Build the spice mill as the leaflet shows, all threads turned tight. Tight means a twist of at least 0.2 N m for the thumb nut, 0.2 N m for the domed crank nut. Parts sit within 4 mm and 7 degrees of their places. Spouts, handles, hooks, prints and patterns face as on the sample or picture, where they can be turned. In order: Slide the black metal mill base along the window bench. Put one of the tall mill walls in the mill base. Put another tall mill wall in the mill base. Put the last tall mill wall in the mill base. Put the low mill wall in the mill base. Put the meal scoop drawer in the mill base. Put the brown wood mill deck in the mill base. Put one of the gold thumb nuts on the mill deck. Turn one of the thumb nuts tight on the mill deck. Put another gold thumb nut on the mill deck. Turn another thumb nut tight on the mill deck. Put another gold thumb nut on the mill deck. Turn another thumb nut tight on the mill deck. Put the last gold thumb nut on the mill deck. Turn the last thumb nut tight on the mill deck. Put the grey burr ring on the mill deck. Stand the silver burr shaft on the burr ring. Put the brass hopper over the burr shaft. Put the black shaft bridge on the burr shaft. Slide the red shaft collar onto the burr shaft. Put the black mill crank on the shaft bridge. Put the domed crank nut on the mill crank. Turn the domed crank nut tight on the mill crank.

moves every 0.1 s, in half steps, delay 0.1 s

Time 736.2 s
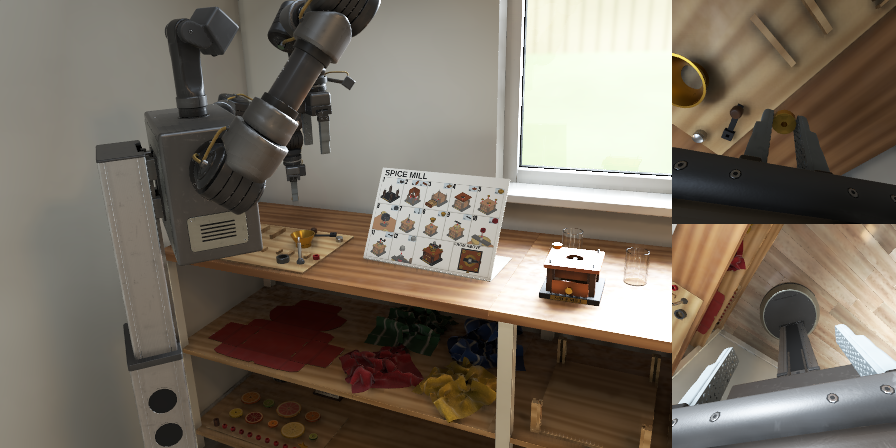C519 R486580596500600500530500405110e504501532 L465663777500600500496500600024e429575738

L505500497 B544497428
B547497422
B549496419
R502500494 B549496418
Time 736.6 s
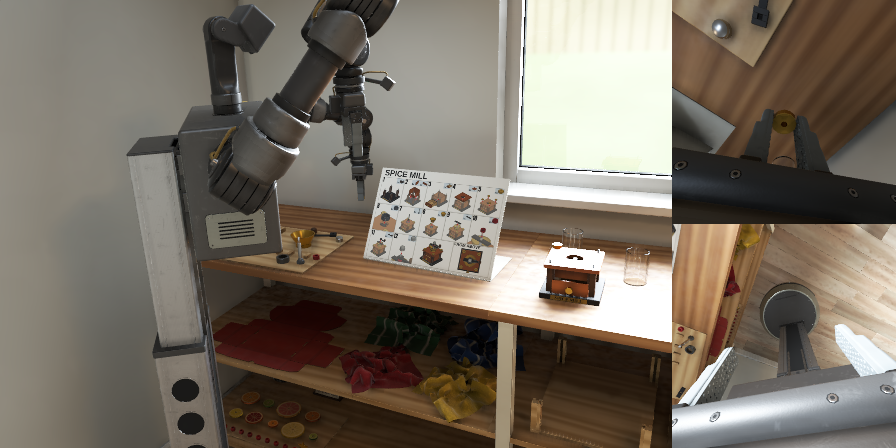C519 R507580583500600500509500400110e511501516 L526663764500600500518500598024e483575733

L501496496 B549496418
B548496421
B546497424
B544497427
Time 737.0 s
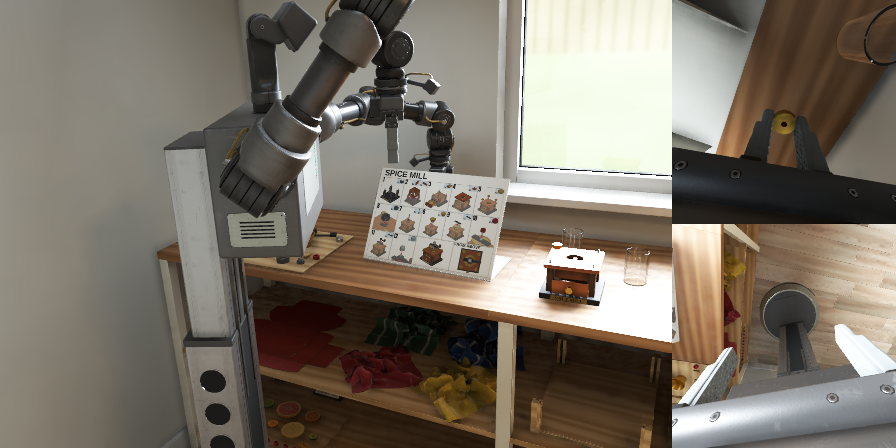C519 R527580563500600500484500401110e514501497 L589663733500600500542500591024e540575715

B540497433
B537497438
B532498447
L495498503 B528498455
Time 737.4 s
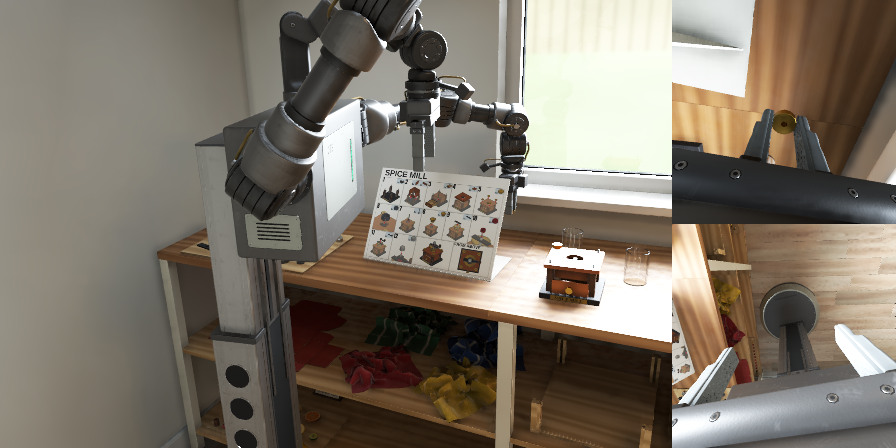C519 R538580543500600500465500406110e513501482 L634663698500600500559500581024e579575691

B522499465
L494498505 B516499474
B510499482
R496498505 B505499490
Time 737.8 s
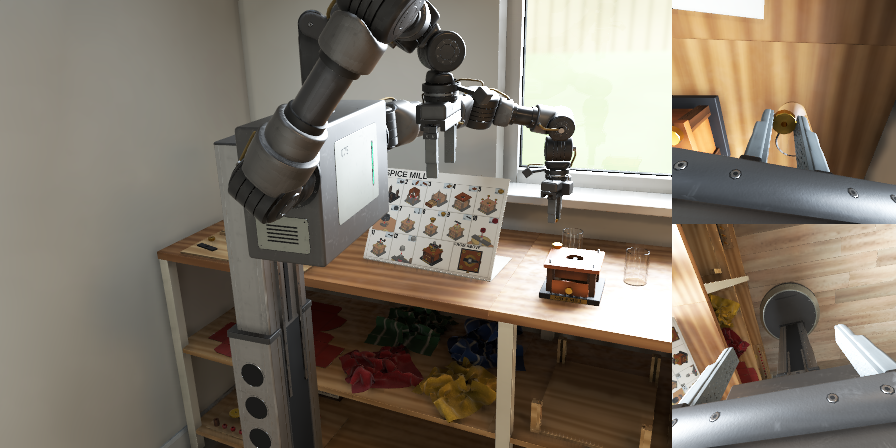C519 R543580533500600500456500410110e512501476 L652663678500600500566500575024e595575679

L494498505
hold
hold
hold
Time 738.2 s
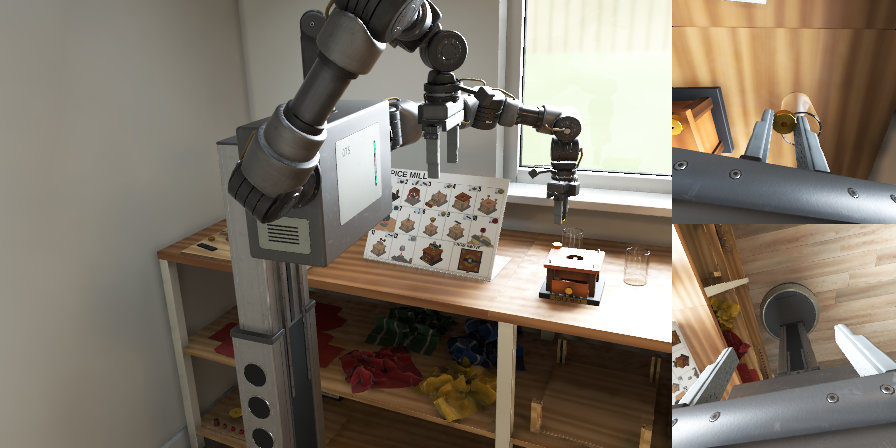C519 R543580532500600500455500411110e512501476 L653663677500600500567500574024e595575679

L501498498500498500500
hold
hold
hold
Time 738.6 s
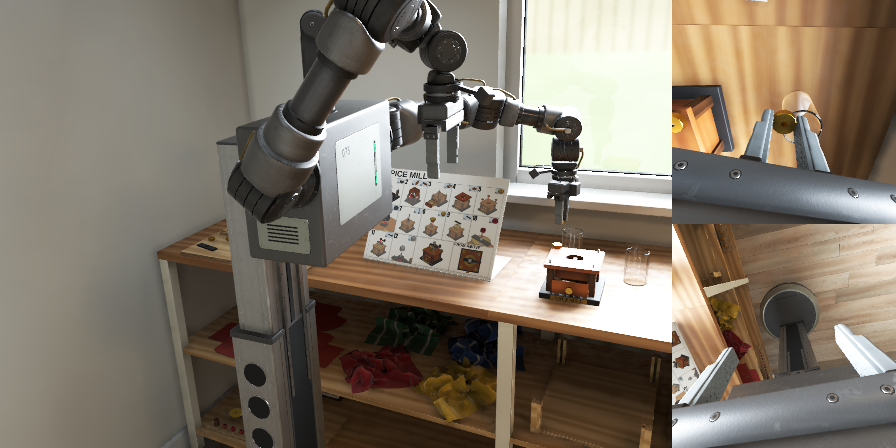C519 R543580532500600500455500411110e512501476 L654663676500600500567500575024e596575678

L508496473500482500500 B500500500
L519492441500464500500
L530488407500444500500e531492453
L533484387500432500500e536484440
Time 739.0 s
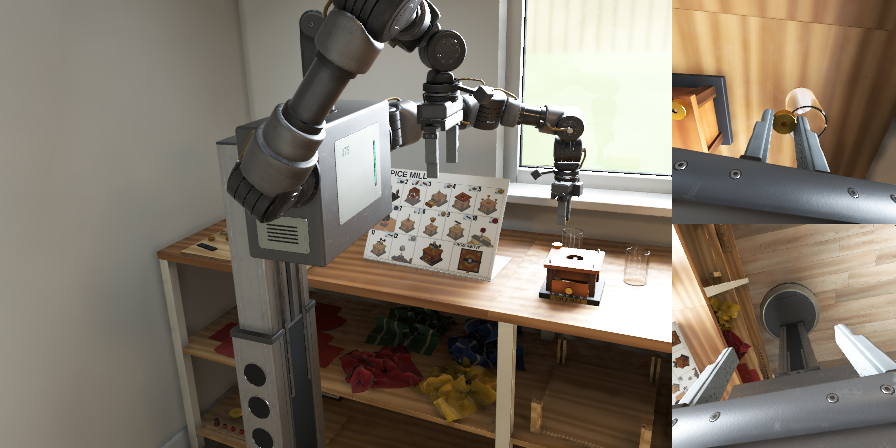C519 R543579532500600500455500411110e512501476 L656662670500600500554500584024e599575674

L531482374500426500500e539480432
L525482372500424500500e536482427
L520484377500424500500e533484429
L515482386500430500500e529486436
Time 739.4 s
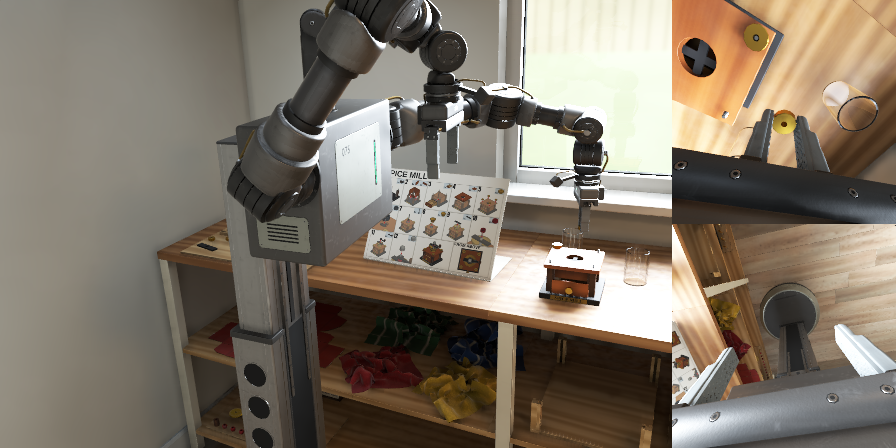C519 R543580532500600500455500411110e512501476 L661659646500600500508500600024e606571660

L509486407500442500500e522492446
L503492432500458500500e515500465
L500496465498476499500e505500483
hold
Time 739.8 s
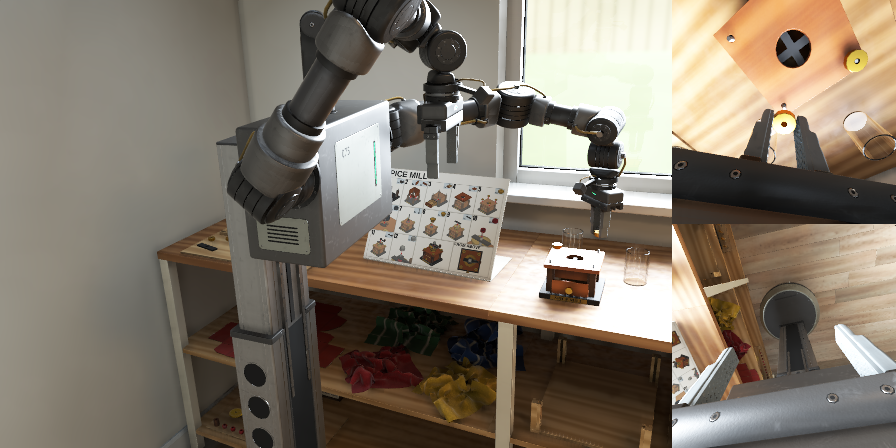C519 R543580532500600500455500411110e512501476 L663657629500600500472500596024e609570652

hold
hold
L500500500
L501506502500496500500
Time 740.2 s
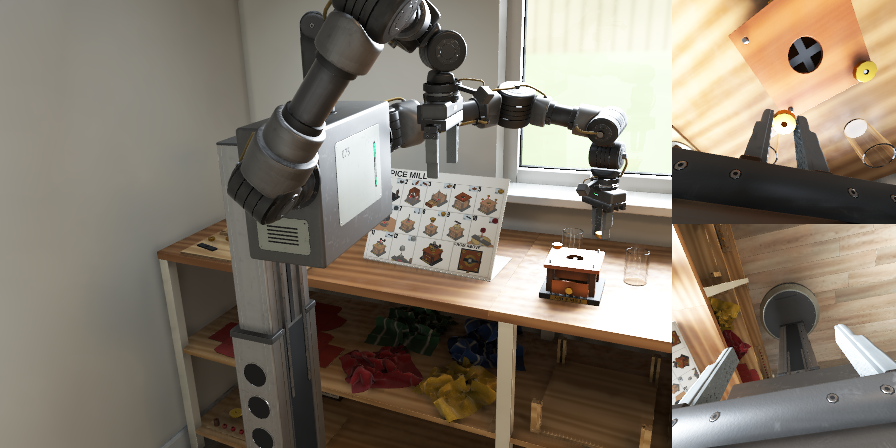C519 R543580532500600500455500411110e511501476 L663656628500600500470500596024e609570652

L503518511500486500500
L505530518499480502500
L506534521499478502500
L504534516500482500500
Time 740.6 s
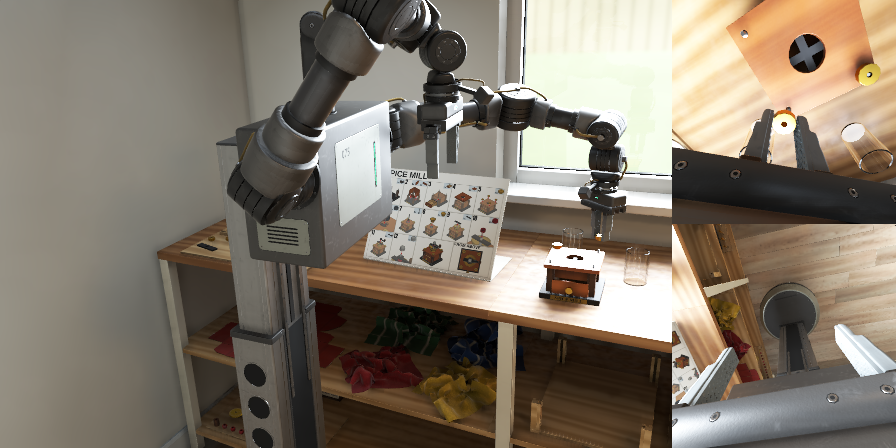C519 R543580532500600500455500411110e511501476 L663660630499600499462500592024e610574651

L502528507
L499520502
hold
L498502499
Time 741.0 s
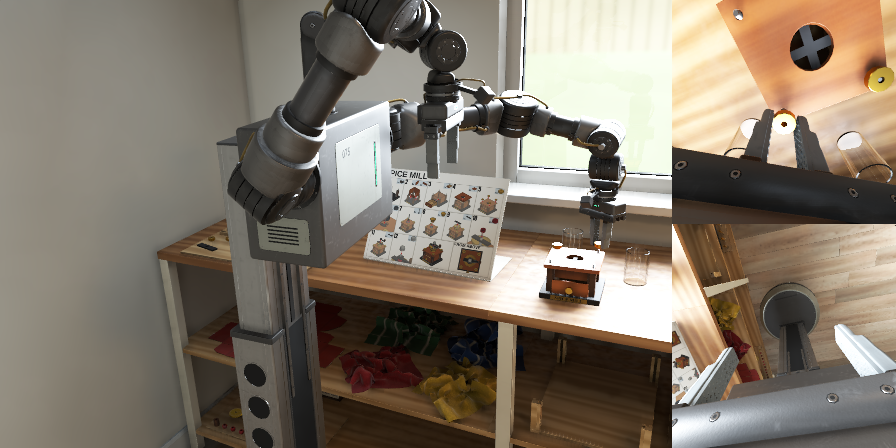C519 R543580532500600500455500411110e511501476 L664666632500600499456500590024e610576651

L500500500500498500500
hold
hold
hold
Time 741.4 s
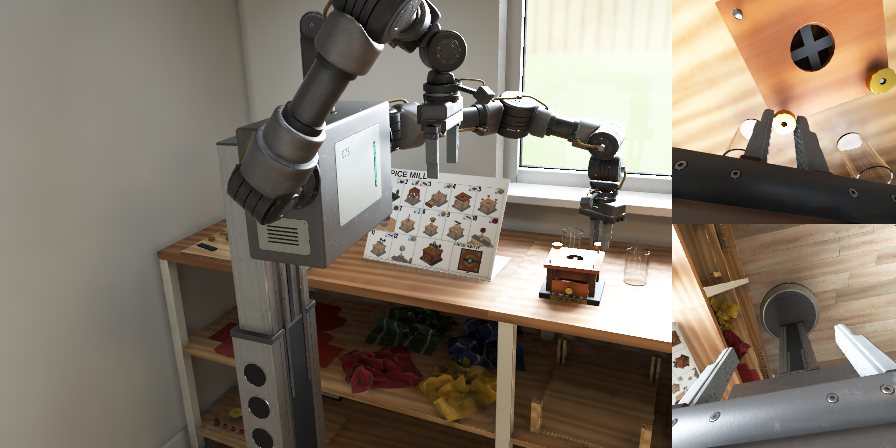C519 R543580532500600500455500411110e511501476 L664666632500600499455500589024e610577651

L498500499
L499502498
L498506499
L500508500
L500508500
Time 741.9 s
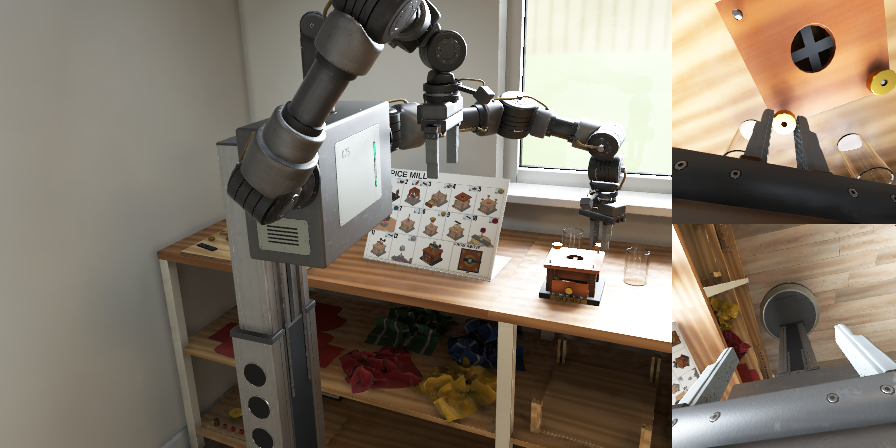C519 R543580532500600500455500411110e511501476 L664667632500600499455500589024e610577651

L501508498
L499508498
L498508499
L500500500
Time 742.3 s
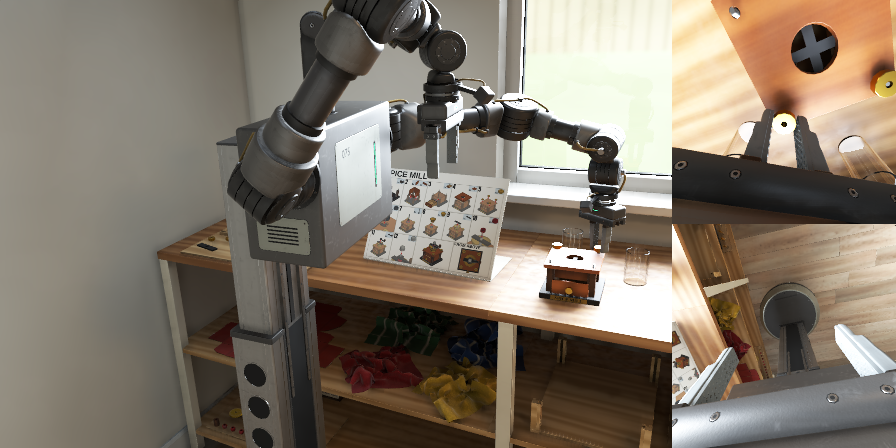C519 R543580532500600500455500411110e512501476 L664668632500600500455500589024e610578651

hold
hold
hold
hold
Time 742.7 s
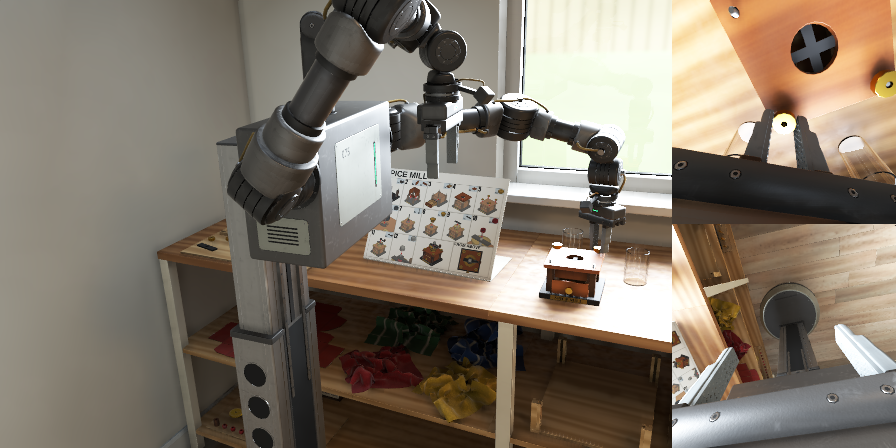C519 R543580532500600500455500411110e512501476 L664668632500600499455500589024e610578651

hold
L501500498500548500500
L501500498500596500500
L501500498501626498500
L499500498501630498500e501474498
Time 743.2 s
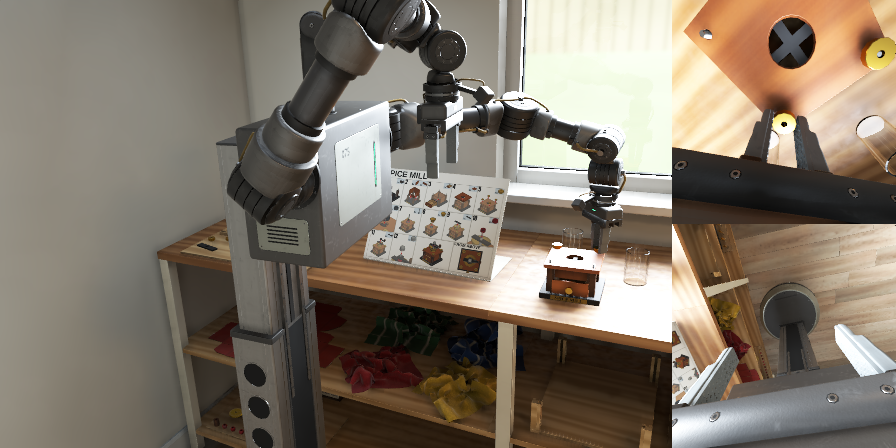C519 R543580532500600500455500411110e511501476 L664668632500600500504500600024e610576650

Re500500500 L498500499500630500500
L498500499500630500500e499490498
L498500499500630500500
L498500499500628500500e499500502
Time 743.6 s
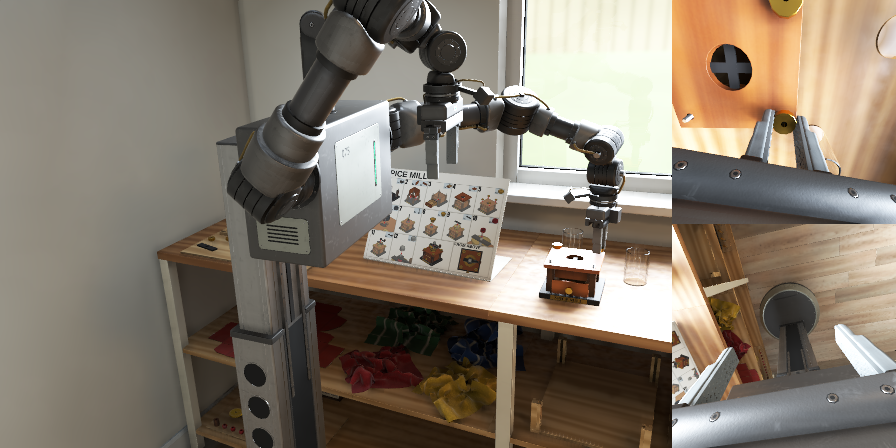C519 R543579532500600500455500411110e512501476 L664668632500600500580500561023e610574650

L498500499500626500500e499506502
L498500499500628500500
L498500499500628500500e498502499
L498500499500630500500
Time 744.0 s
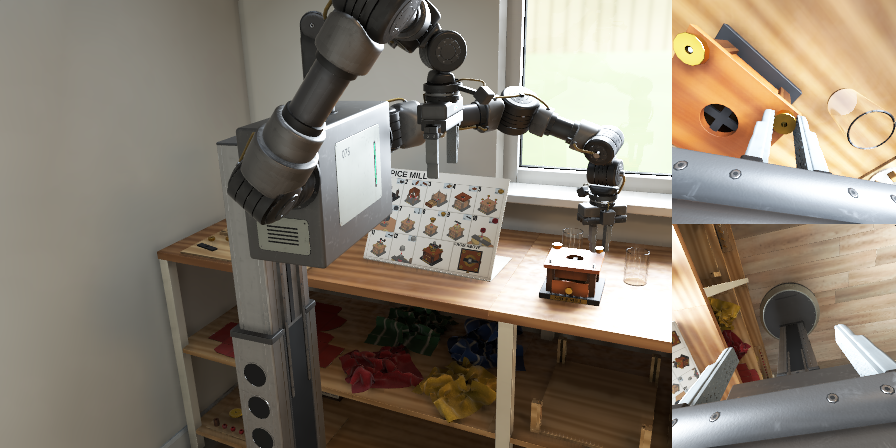C519 R543580532500600500455500411110e512501476 L664668632500600500598500479023e610574650

L500500500500628500500e499500498
L500500500500628500500e500504500
L500500500500628500500
L500500500500626500500e501502502
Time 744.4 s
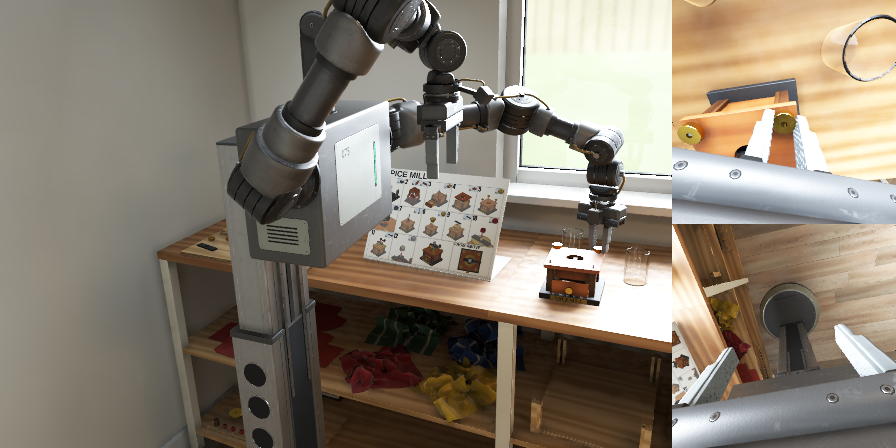C519 R543580532500600500455500411110e511501476 L663668632500600500548500412023e610574650

L500500500500628500500
L500500500500628500500e499506502
L500500500500628500500
L500500500500628500500e501502502
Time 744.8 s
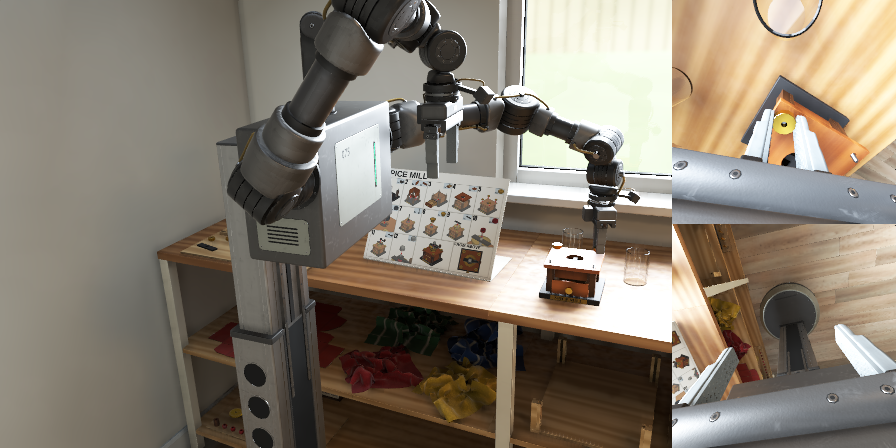C519 R543580532500600500455500411110e511501476 L663668632500600500464500407023e610574650

L500500500500628500500e500502500
L500500500500628500500e499506502
L500500500500630500500
L500500500500628500500e499500498
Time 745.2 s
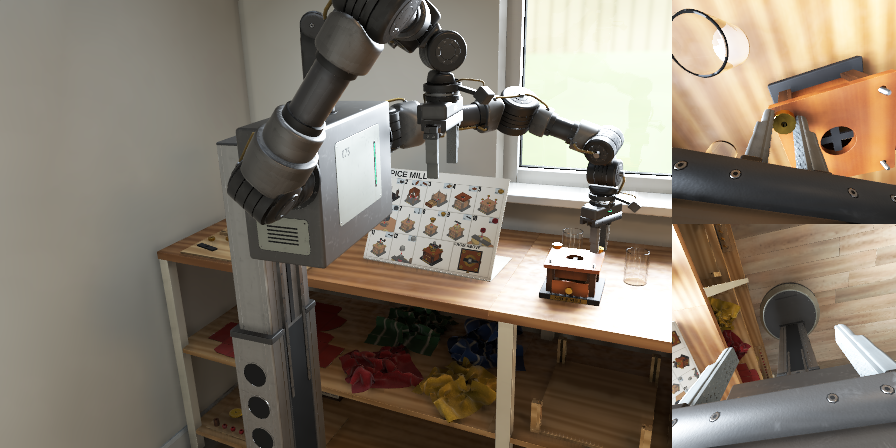C519 R543580532500600500455500411110e511501476 L664669632500600500405500468023e610574650

Re500500500 L500500500500628500500
L500500500499620502500
L500500500500580500500
L500500500500536500500
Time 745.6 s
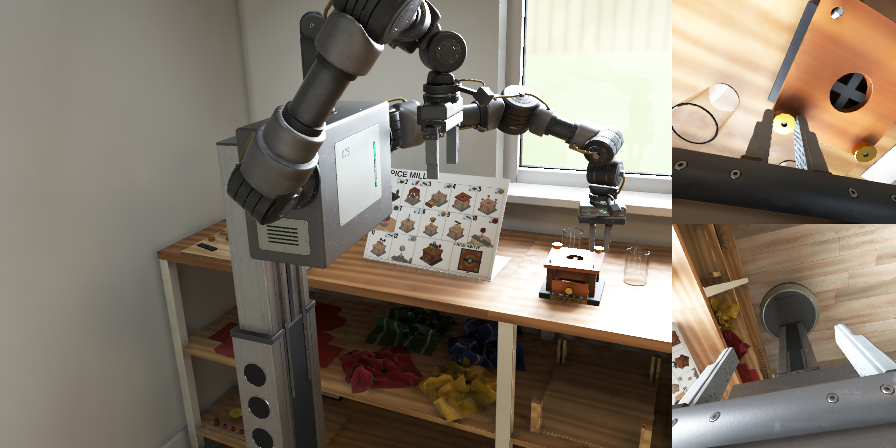C519 R543580532500600500455500411110e511501476 L664669632500600500409500541023e610573650

hold
hold
L500500500500500500511
hold
L499500498
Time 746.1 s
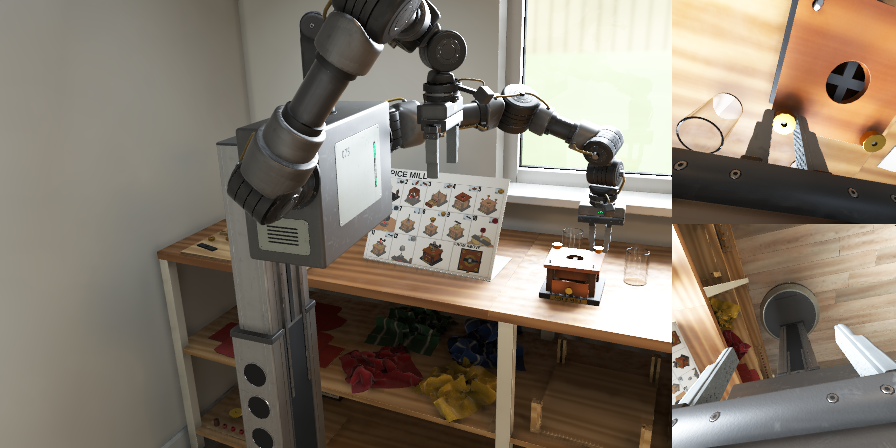C519 R543580532500600500455500411110e511501476 L664669632500600500410500544025e610573650

hold
L498500499500492500500
L500498500500452500500
L500498500500406500500
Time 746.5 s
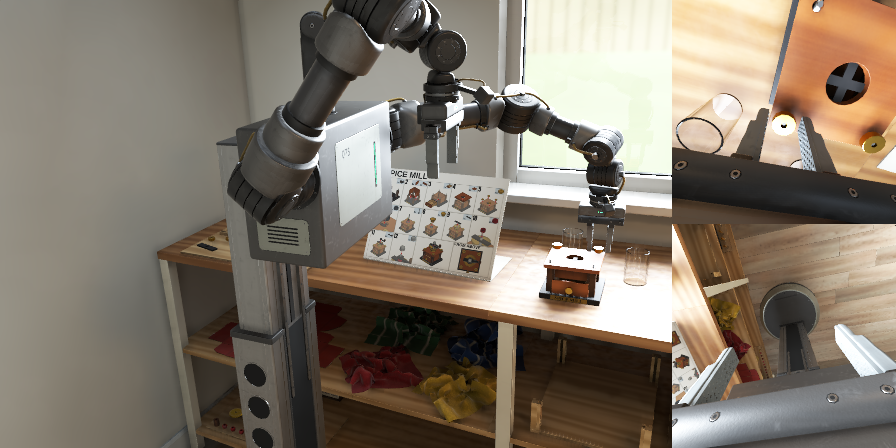C519 R543580532500600500455500411110e511501476 L663669632500600500408500540034e610573650

L500500500500378500500
L499502502500370500500
L500500500500370500500
L500498500500370500500
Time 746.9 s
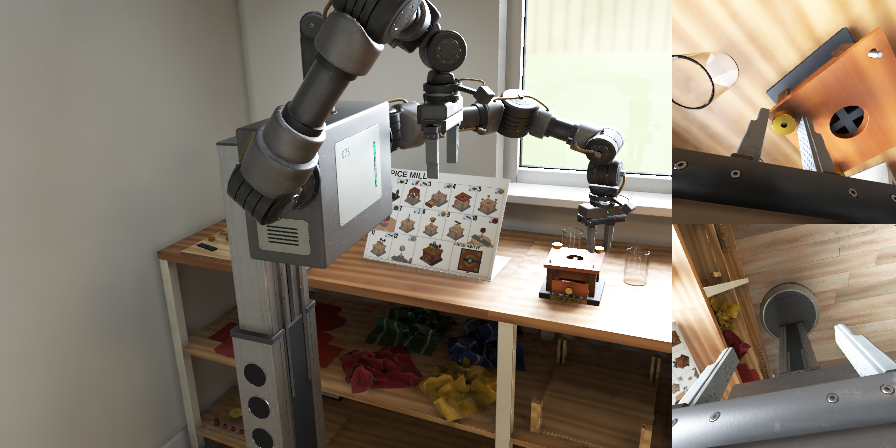C519 R543580532500600500455500411110e511501476 L664669632500600500408500462034e610577651

L500500500500370500500
L498500499500370500500e502504501
L500500500502368501500
L501500498500370500500e501494498
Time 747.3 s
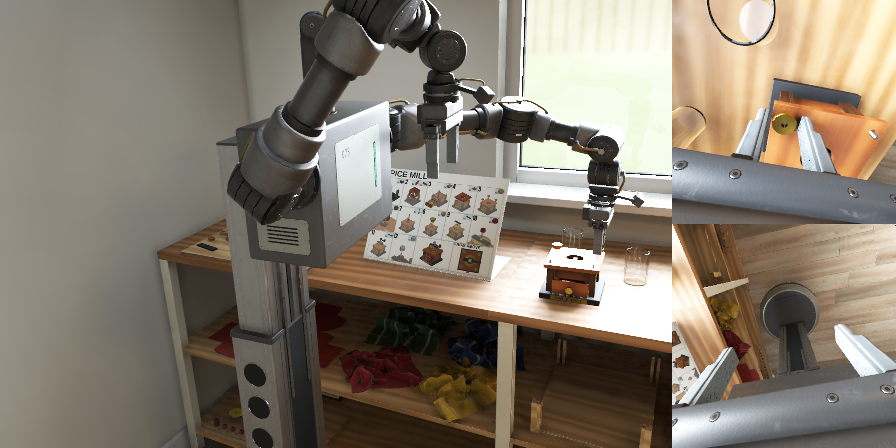C519 R543579532500600500455500411110e512501475 L664668632500600500471500404034e610579651

L498502499500372500500
L500498500500370500500e499496502
L498498499500368500500
L500498500500368500500e502496499
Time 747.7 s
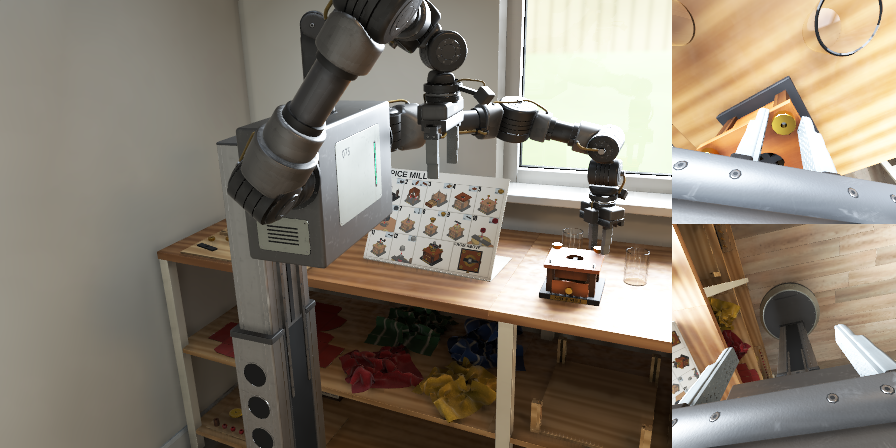C519 R543580532500600500455500411110e511501476 L664669632500600500554500416034e610579651

L500498500502370501500
L500500500502370501500e502494494
L499502498500370500500
L500500500500370500500e500500500
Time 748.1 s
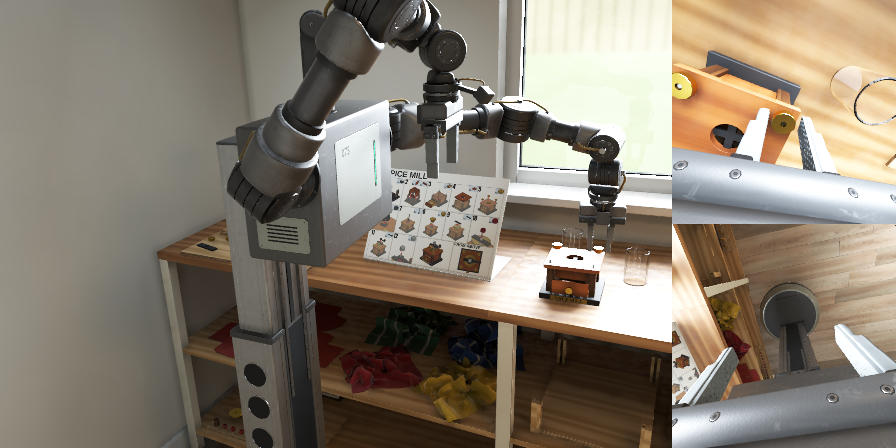C519 R543580532500600500455500411110e512501476 L664669632500600500599500489034e610579651

L499498502500370500500e500498500
L500500500500370500500e501494498
L498500499500368500500
L498498499500368500500e501498502
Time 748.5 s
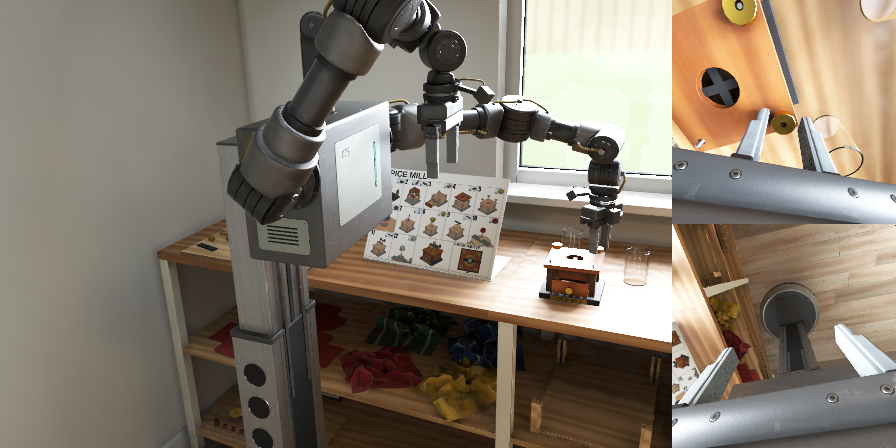C519 R543580532500600500455500411110e512501476 L664669632500600500572500569034e610579651

L500498500500368500500
L500500500500370500500e500498500
L498502499500370500500
L500500500500378500500
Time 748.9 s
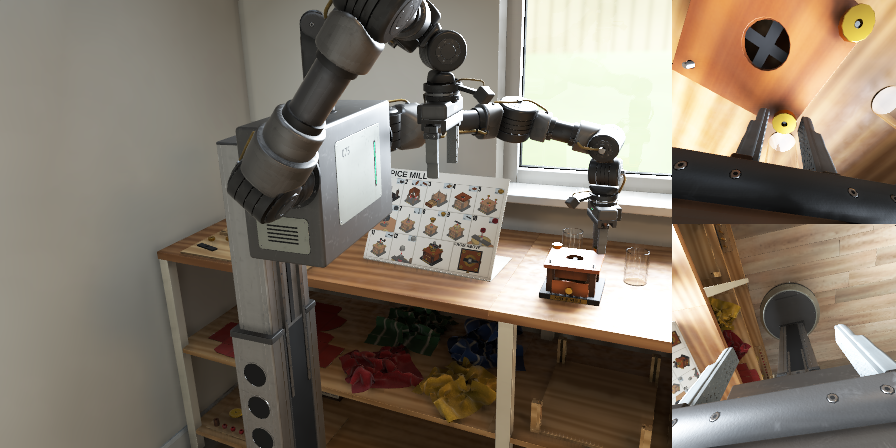C519 R543580532500600500455500411110e512501476 L664669632500600500492500600034e610580651

L500498500500418500500
L499500502500464500500
L500500500
hold
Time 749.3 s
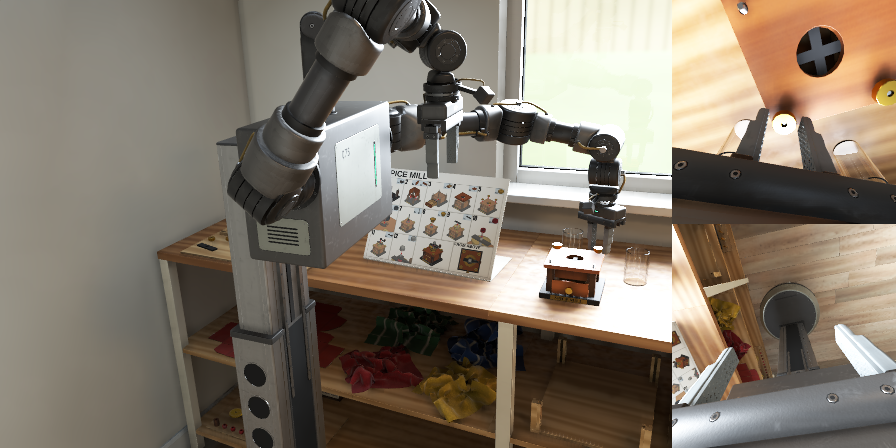C519 R543580532500600500455500411110e511501476 L664669632500600500447500585034e609582652

hold
L498498499500500500466
hold
hold
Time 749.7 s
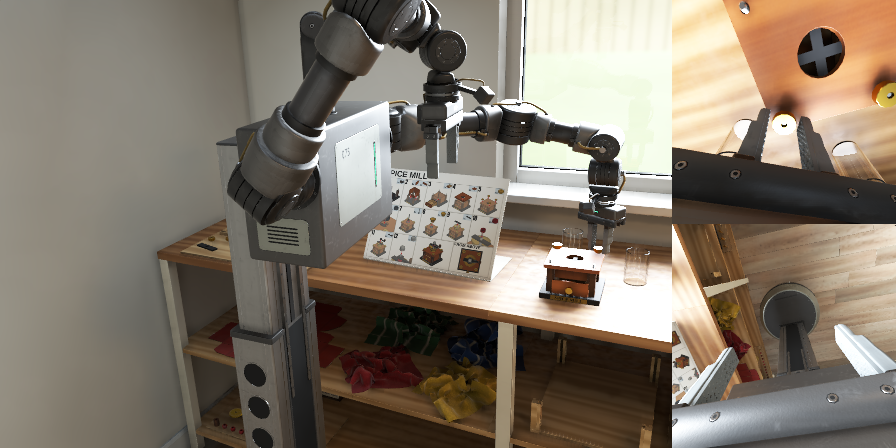C519 R543580532500600500455500411110e511501476 L664669632500600500447500585025e609581652

L500500500
L500500500500526500500
L500500500500572500500e503484497
L500500500500612500500
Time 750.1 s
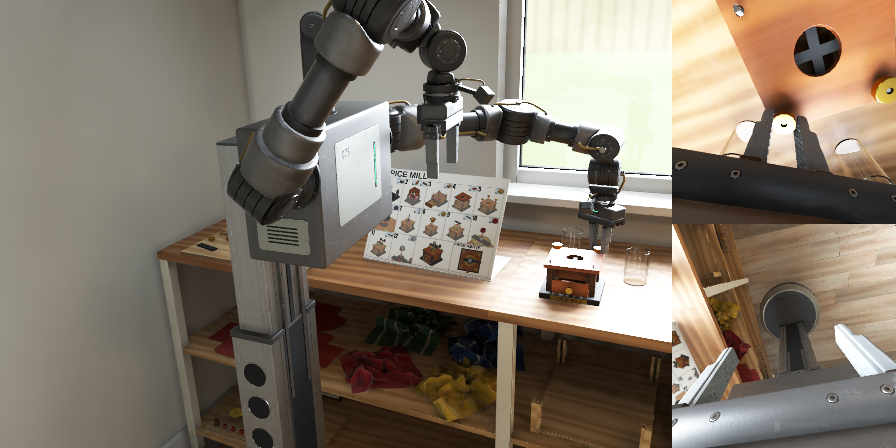C519 R543580532500600500455500411110e512501476 L664669632500600500464500593025e609580652

L500500500500628500500
L500500500500628500500
L500500500500630500500
L500500500500630500500e502474492
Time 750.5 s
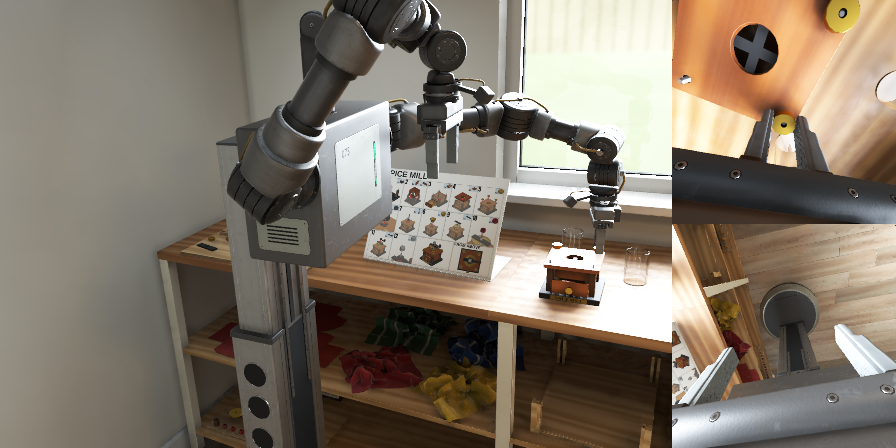C519 R543580532500600500455500411110e512501476 L664669632500600500548500588025e610577651

L500500500500630500500
L500500500500628500500e503486497
L500500500500628500500e502500501
L500500500500628500500
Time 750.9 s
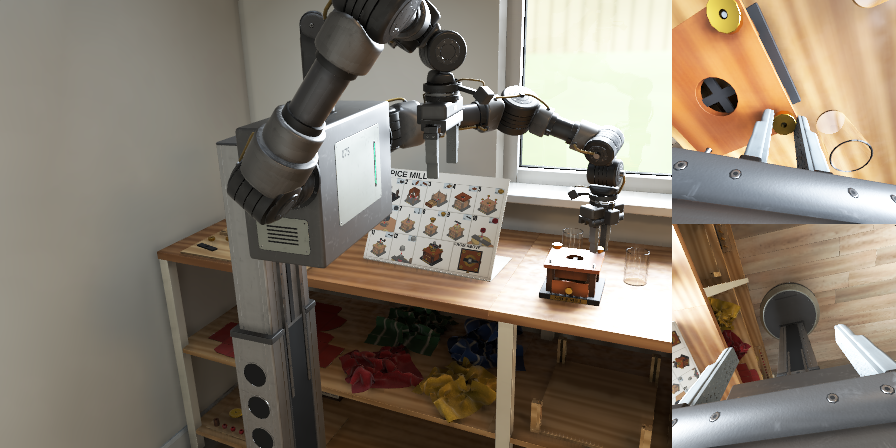C519 R543580532500600500455500411110e512501476 L664669632500600500598500519024e610574650

L500500500500628500500e501502498
L500500500500630500500
L500498500500630500500e501502502
L500498500500630500500
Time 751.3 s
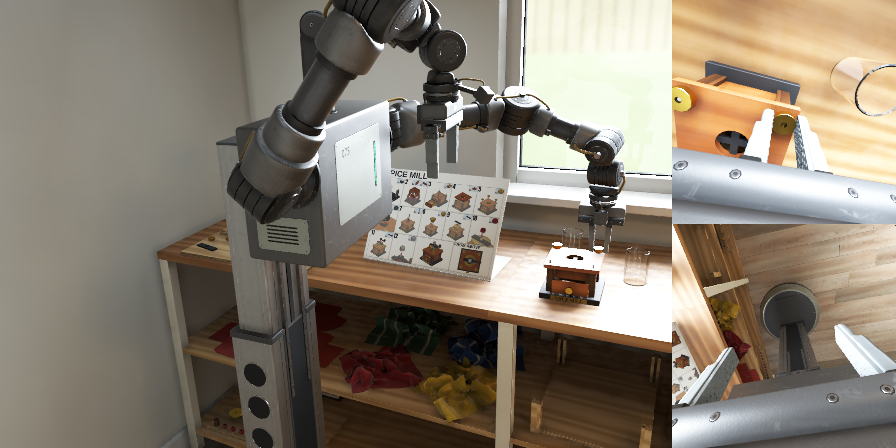C519 R543580532500600500455500411110e512501476 L664669632500600500578500437024e610574650

L500498500500628500500e499504502
L500498500500628500500
L500498500498630499500e499502504
L500498500498628499500
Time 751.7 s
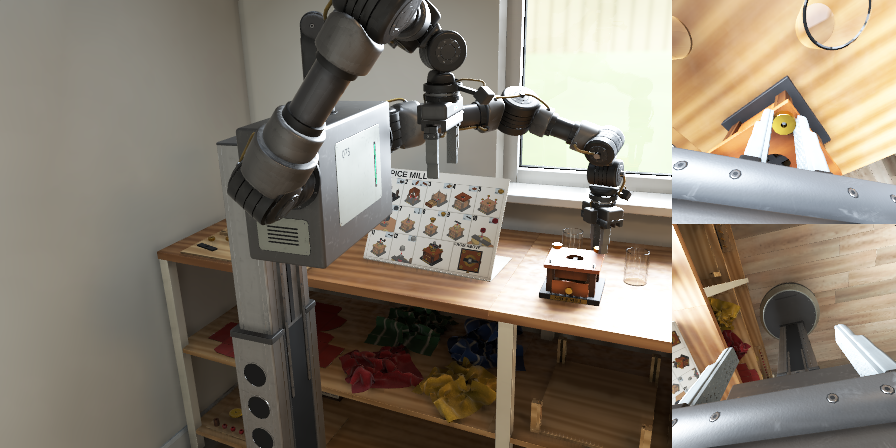C519 R543580532500600500455500411110e512501476 L664669632500600500503500400024e610574650

L500498500500630500500e499506502
L500498500500630500500
L500498500500630500500e500500500
L500498500500630500500e500500500
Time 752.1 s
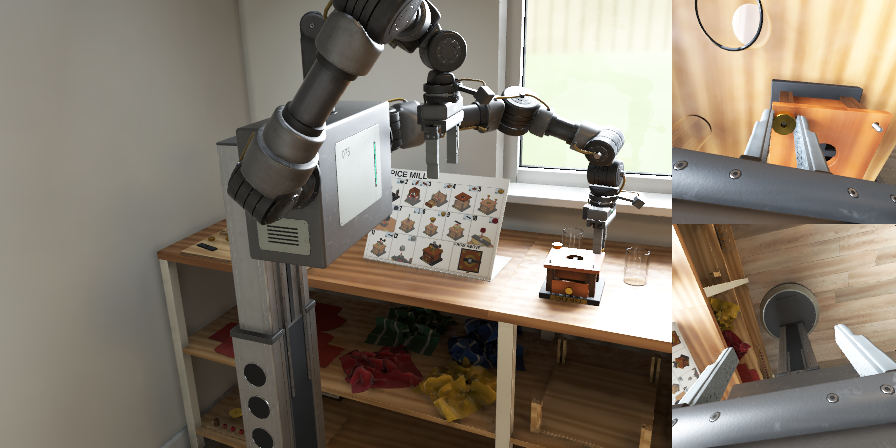C519 R543580532500600500455500411110e512501476 L664669632500600500425500434024e610574650

L500498500500628500500
L500498500500630500500e499498498
L500498500500630500500
L500498500500604500500
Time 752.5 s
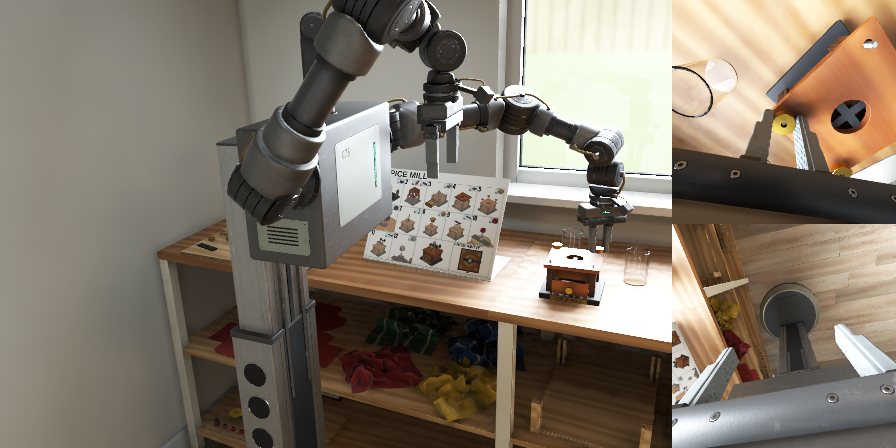C519 R543580532500600500455500411110e511501476 L664669632500600500401500515024e610573650

L500498500500556500500
L500498500500518500500
hold
hold
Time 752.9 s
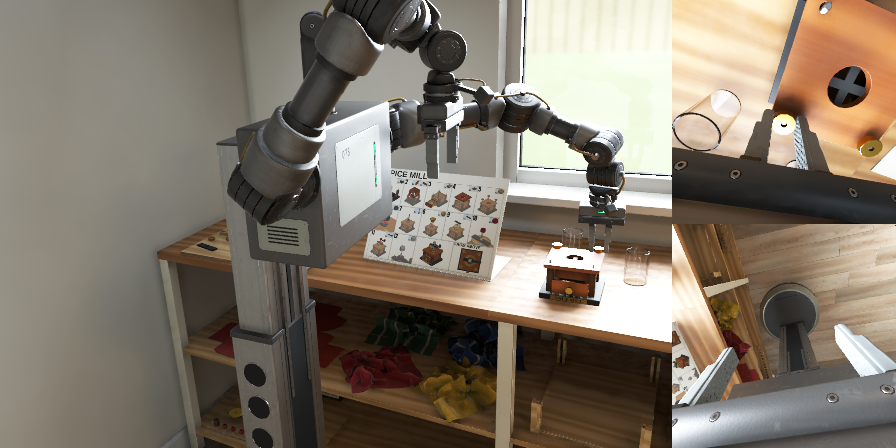C519 R543580532500600500455500411110e511501476 L664669632500600500408500539024e610572649

L500498500500500500510
hold
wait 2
L498500499500492500500
L498500499500452500500
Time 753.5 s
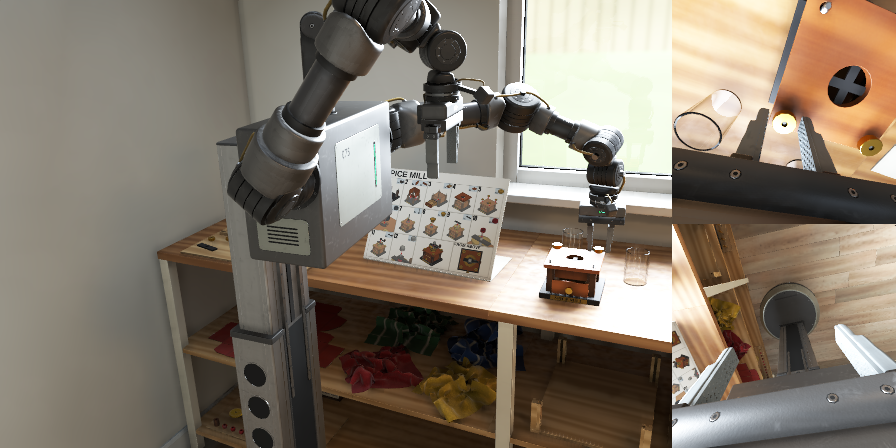C519 R543580532500600500455500411110e511501476 L664668632500600500408500539034e610572649

L498500499500408500500
L500500500500380500500
L500500500500372500500
L499500502500370500500
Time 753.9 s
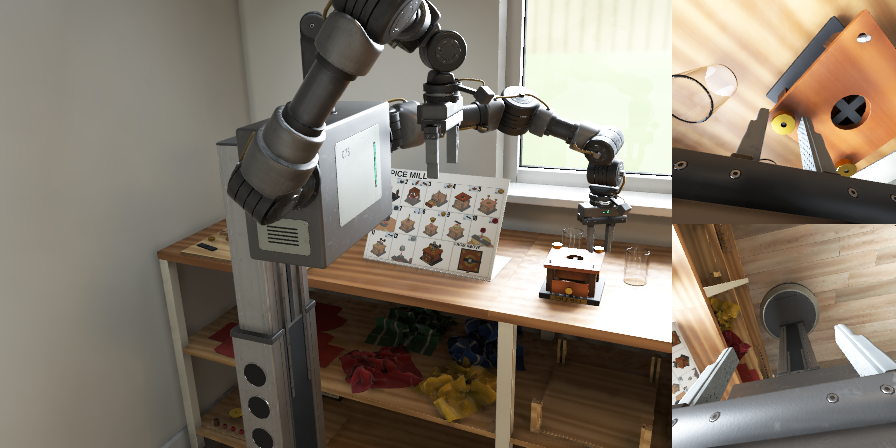C519 R543580532500600500455500411110e511501476 L664669632500600500402500478034e610576650

L498500501500372500500
L500500500500372500500
L500500500500372500500e502510501
L500500500500372500500
